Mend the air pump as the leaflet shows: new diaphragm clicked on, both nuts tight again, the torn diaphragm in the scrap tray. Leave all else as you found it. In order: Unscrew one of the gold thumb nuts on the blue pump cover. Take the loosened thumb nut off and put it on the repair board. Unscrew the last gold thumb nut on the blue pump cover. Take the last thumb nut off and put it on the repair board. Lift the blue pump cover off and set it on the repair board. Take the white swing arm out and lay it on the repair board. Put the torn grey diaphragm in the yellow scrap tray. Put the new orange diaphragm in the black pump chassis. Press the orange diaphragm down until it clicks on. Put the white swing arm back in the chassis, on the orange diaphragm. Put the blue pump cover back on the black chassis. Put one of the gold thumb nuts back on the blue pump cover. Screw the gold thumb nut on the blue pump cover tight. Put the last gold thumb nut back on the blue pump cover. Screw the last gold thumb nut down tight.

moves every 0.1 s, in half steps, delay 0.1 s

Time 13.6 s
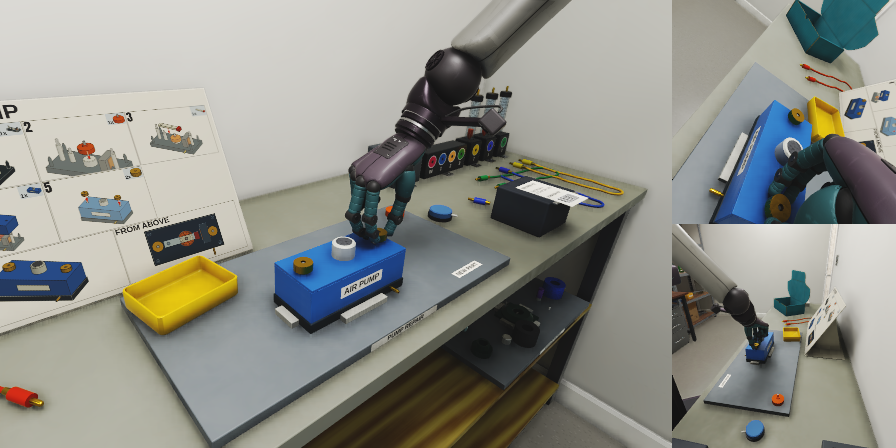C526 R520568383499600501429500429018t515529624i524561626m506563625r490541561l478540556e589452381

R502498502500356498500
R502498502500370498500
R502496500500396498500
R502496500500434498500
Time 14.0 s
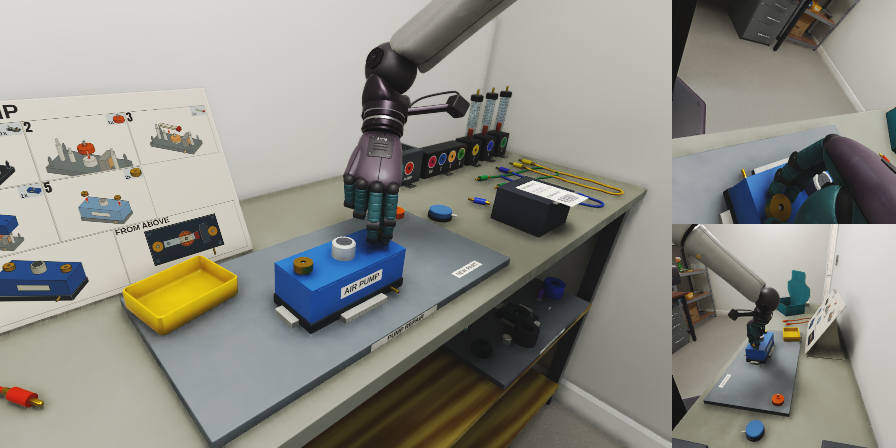C526 R520568383499600501491501400018t515529624i524561626m506563625r490541561l478540556e577458379

hold
hold
hold
hold
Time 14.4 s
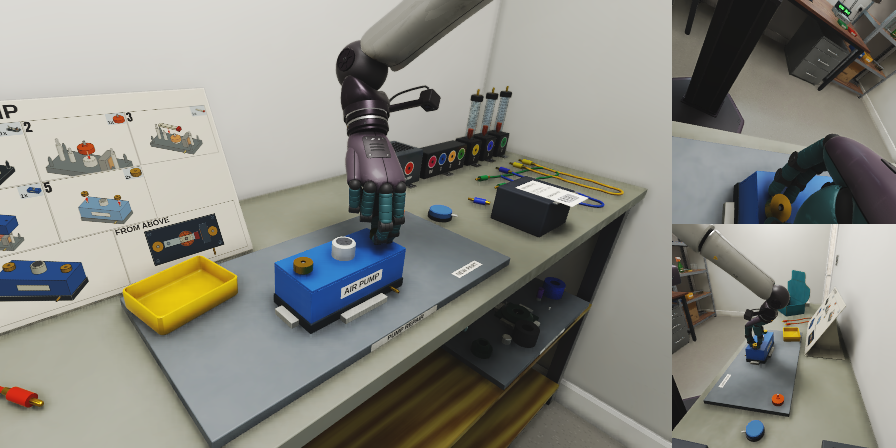C526 R520568383500600501520501402018t515529624i524561626m506563625r490541561l478540556e570460376

R502496500500530500500t500504499l500500499
R502496500500564500500t500502500i500499500m500499500
R502496500500602502500t500499500i500501500m500501500l500500501
R502496500500628502500t501497500i500503500m500503500l500500501
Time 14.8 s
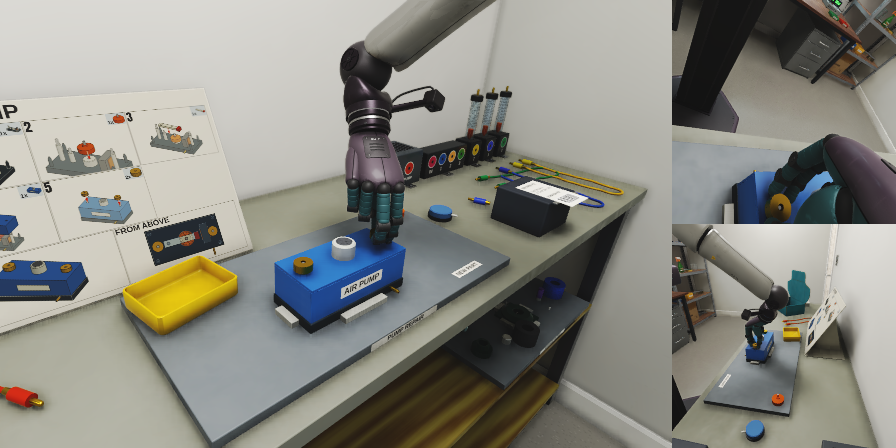C526 R520568383500600501508501400019t514529624i525561626m506564625r490541561l478540555e573459377

R502496498500642502500t501495500i500505500m500504500
R502496498498650502500i500508500m500505500r500500502l500500501
R502496496498650502500i499507500l500500502
R504496496498652502500i499503500m500501500l501499502
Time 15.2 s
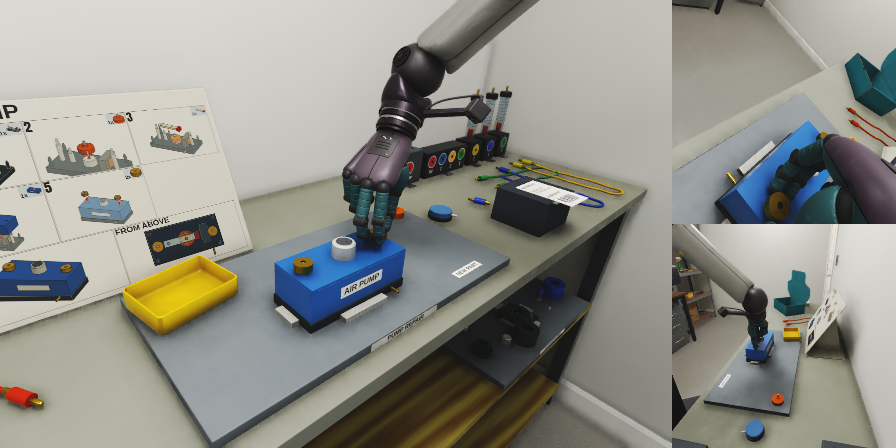C526 R520568383500600501440501420028t515525624i525567626m506568626r490541562l478540556e588452381

R504496496500652502500r500500502l501499502
R504498496500652502500l500500502
R504498496500650500500r500500502l500500501e546514506
R504498496500650500500l500500501
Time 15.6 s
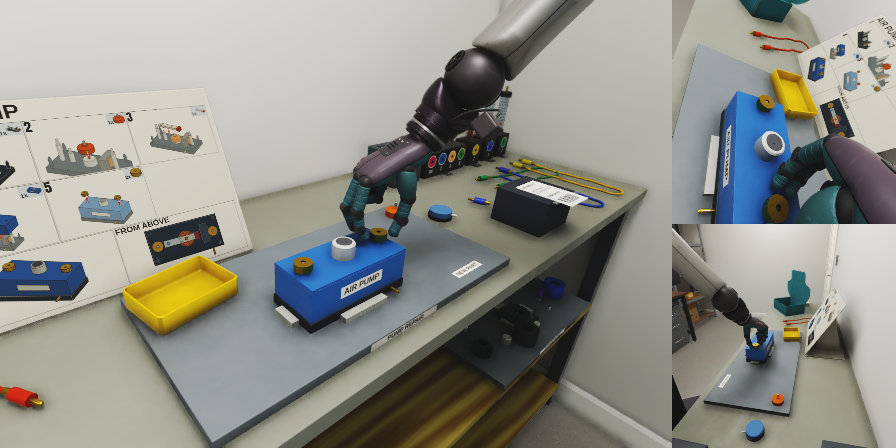C526 R519568383500600500400500501031t515524624i524570626m506570626r490541565l479539559e602447381

R506500496500650498500r500499501
R506500494500650498500
R504498494500650500500e439574509
R502498494502650500500
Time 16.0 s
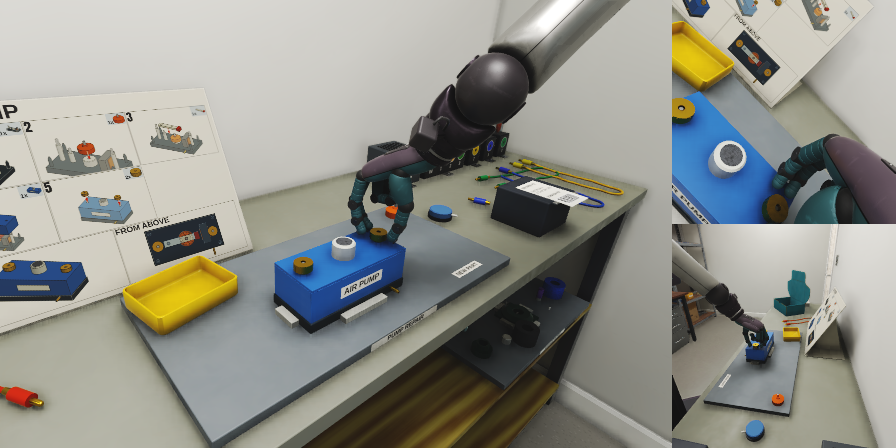C526 R519568383500600499426500567031t515524624i524570626m506570626r491540566l479539560e603453382

R500498494502650498500e408582499
R500500496502650498500
R500500494500652498500
R502502494500648498500t500505500i500494500m500494500
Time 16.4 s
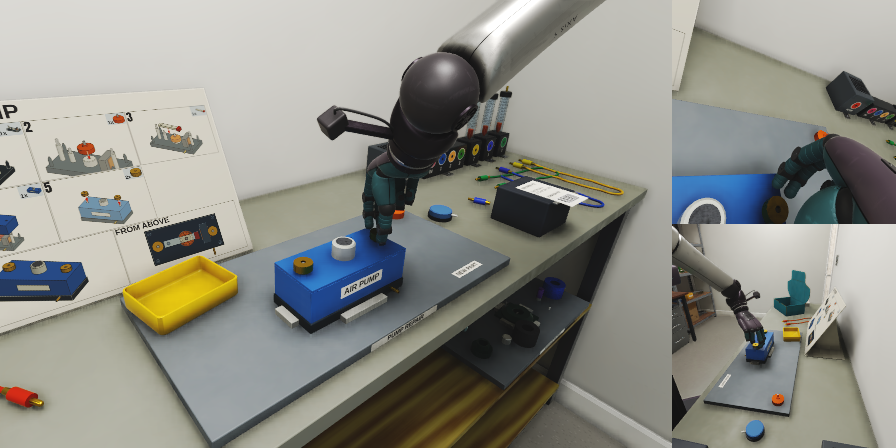C526 R519568384499600500510500600031t515524624i524570626m506569626r491540566l479539560e587468382

R500502494500636498500e433570481
R502502494498612498500t500505500i500493500m500494500
R502500496500548498500t500499500i500493500m500494500
R502500496500480498500t501499500i500493500m500497500
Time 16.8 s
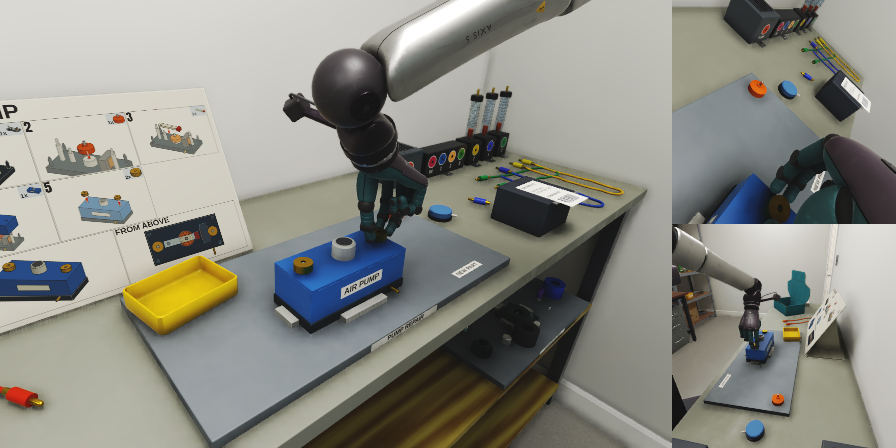C526 R519568384499600501568500573022t514528625i524564626m506564626r491540566l479539560e579476380

R500500496500416500500t501503499i500498499m500498499e529464510
R500500494500380500500t501506499i499498498m500497498r500501498l500500498
R500500494500360500500r500500497e571436517
R502498494500352500500i499497499l501500497
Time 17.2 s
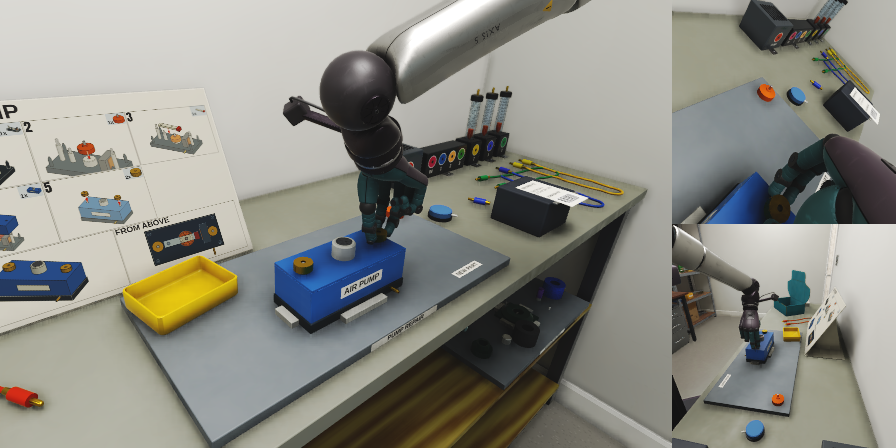C526 R519568384500600501548500588019t515528624i524561626m506562626r491540565l479539559e581473381

R504498494500350500500r499500497l501501498e593428511
R504498494500350500500
R506498494500350500500t499504499r500501498l500501499e592430499
R506498494500350500500
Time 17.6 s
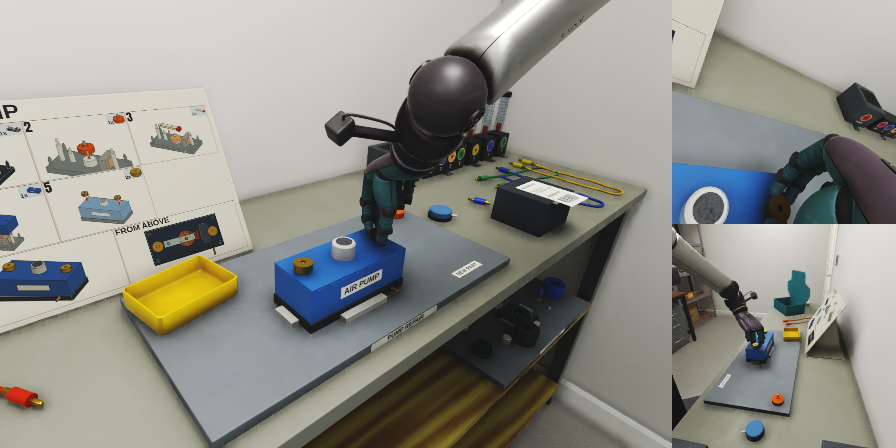C526 R519568383500600500459500591019t516528624i523561625m506562625r490540562l479540556e598458383

R506498494500348500500
R506498496500348500500
R508498499500350500500
R508498501500350500500
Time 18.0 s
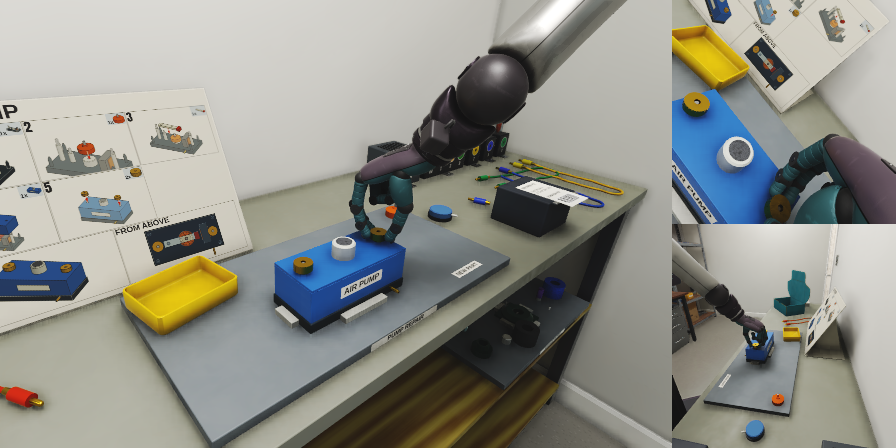C526 R519568383500600501409500541019t515528624i523561625m506562625r490541561l479540556e603449381

R508498501498350500500e448504498
R506498502498350500500e434524501
R506498502498350498500
R504498502500350498500
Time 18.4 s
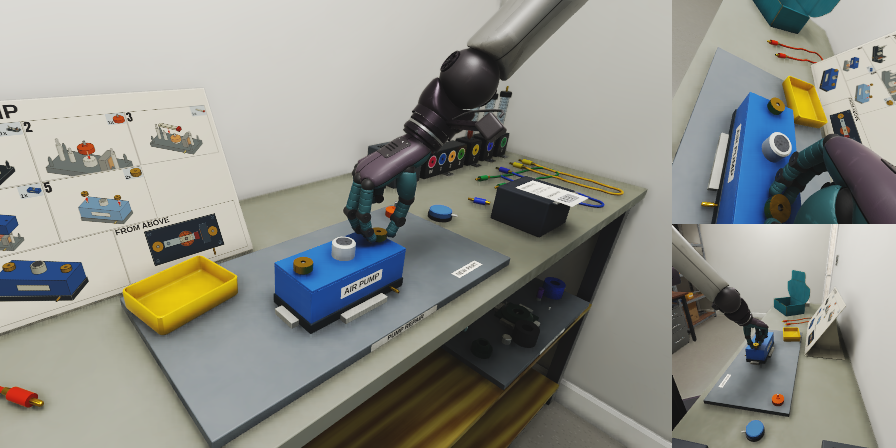C526 R520568383499600501413500451019t515528624i523561625m506562625r490541561l479540556e593449381

R504498502500350498500
R504498502500354498500
R502498502498366498500
R502498502498386498500
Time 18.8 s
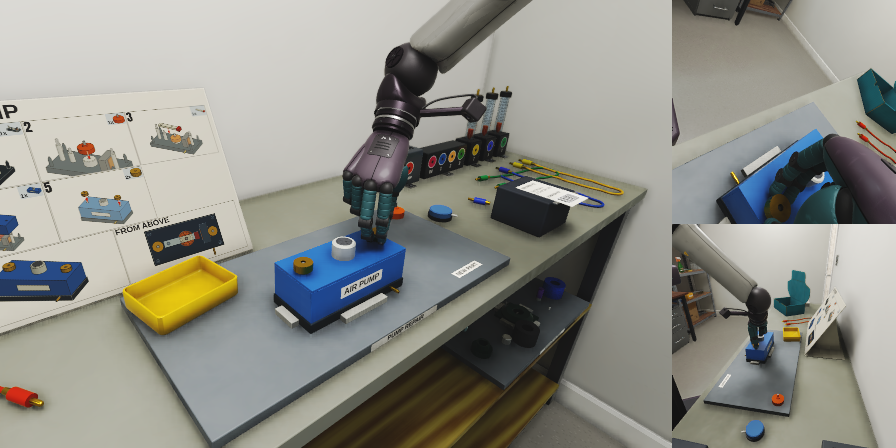C526 R520568383499600501468501405019t515528624i523561625m506563625r490541561l479540556e582455380

R502498500498422498500
R502498500500458498500
hold
hold
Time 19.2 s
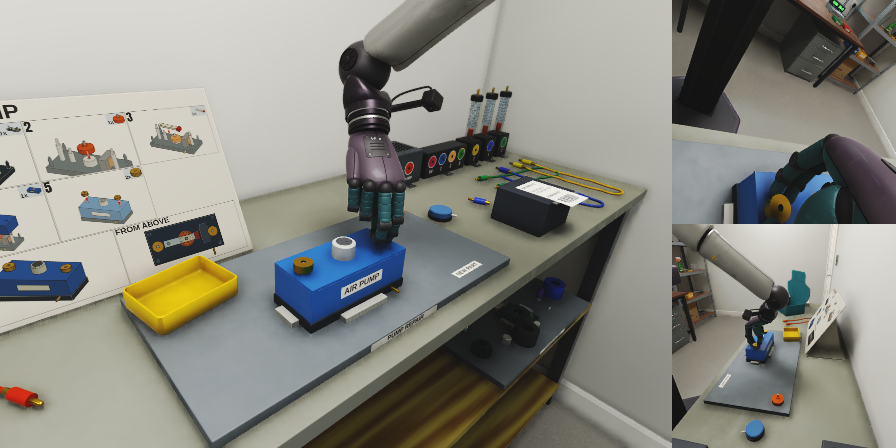C526 R520568383500600500518500402019t515528624i523561625m506563625r490541561l479540556e571460377

hold
hold
R502498500500532500500t500502500i500499500m500499500
R502498500500566500500t501500500i500499500m500499500
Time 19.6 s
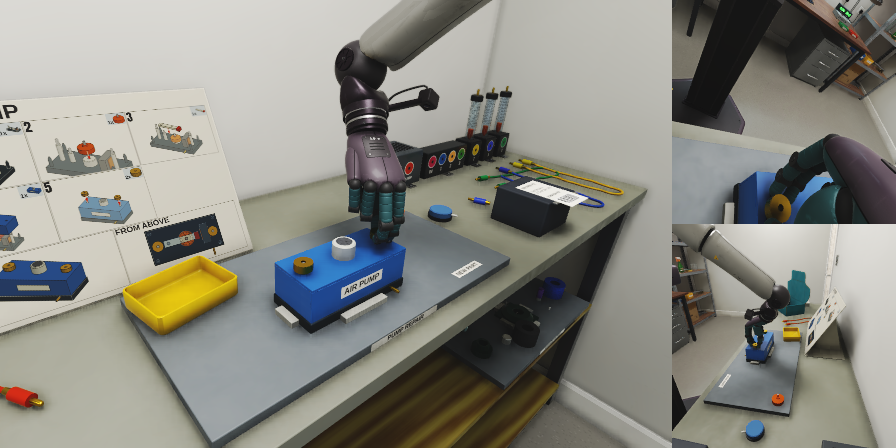C526 R520568383500600500520500402019t515528624i523561625m506563626r490541561l479540556e570460376

R502496500500604502500t500498500i500502500m500502500
R502496500500628502500t500496500i500504500m500504500
R502496498500644502500t500495500i500508500m500506499r500500501l500500501
R500496498500650502500t500497500i500508499m500506499r500500502l500500502e600442510
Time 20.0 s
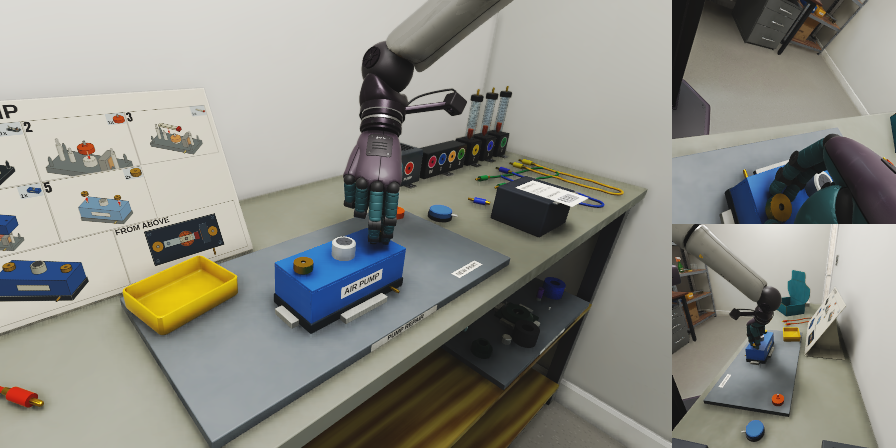C526 R520568383500600501476501403023t515526624i524564626m506566626r490541561l479540556e580457379

R502496496500652502500i500504500m500503500r500499503
R502496496500652502500i500501500r500499503l500500502
R504496496498652502500m500499500
R504498496498652502500r500500502
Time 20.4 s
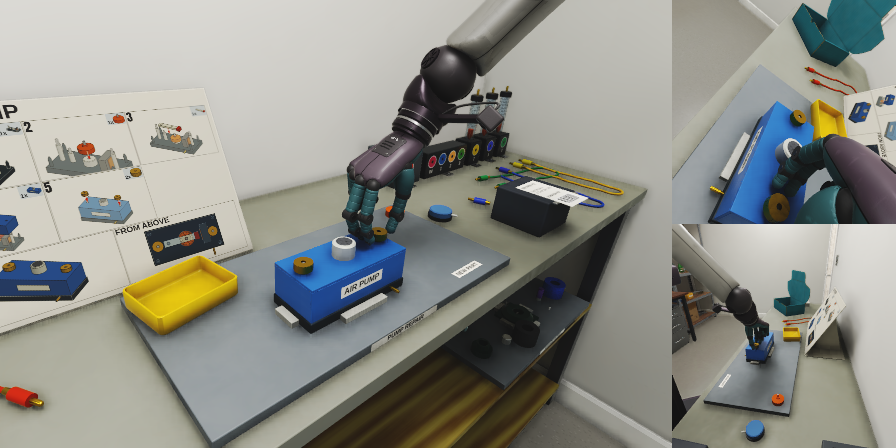C526 R519568383500600501413501451032t515523624i524570625m506571626r490540564l478540558e594448380

R504498496500654502500l500499501e554518508
R506498496500654500500e537544513
R506498496500652500500
R506498496500652500500
